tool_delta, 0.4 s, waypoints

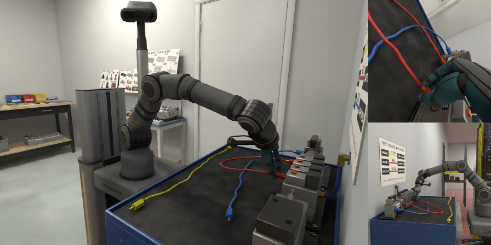R 261 267 571, 23 97 -10, 58 -5 81, 10, tips 10 26 105, 18 47 105, 3 50 105. Base. Camera 324, 0 20 98, 100 0 0

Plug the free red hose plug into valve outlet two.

R490498502500500500490t502510498i499493497m500496499
